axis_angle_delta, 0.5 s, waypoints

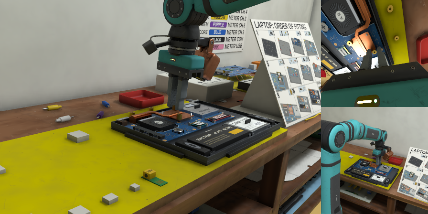R 612 -161 855, 0 0 -100, 90 -44 0, 17. Camera 317 675 1086, 36 -90 -27, -91 -39 10

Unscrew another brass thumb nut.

position: 0.0 0.0 0.0; rotation: -0.01 0.19 -0.98 0.4; gripper: 0.0
